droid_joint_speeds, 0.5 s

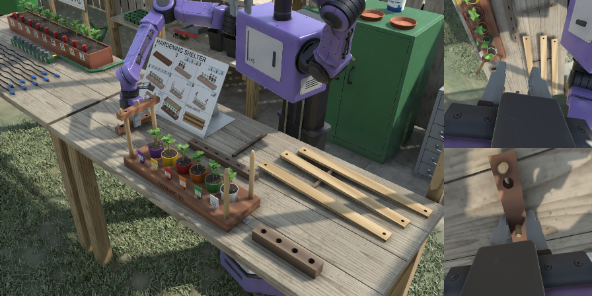R joints 103 55 51 94 -64 -72 48, 511 -326 34, 0 0 -100, 13 -99 0, 25. L joints 155 31 82 90 29 -149 29, 311 99 563, 0 0 -100, -98 18 0, 36. Torso joints 813. Base. Camera 1118 1136 1008, -47 -66 -58, -81 58 -1

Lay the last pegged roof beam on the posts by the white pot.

[0.47, 0.13, 0.09, 0.15, 0.42, -0.61, 0.19, 0.82, -0.01, 0.00, 0.00, 0.01, -0.01, 0.01, 0.00, 0.62, 0.002, 0.000, 0.000, 0.000]
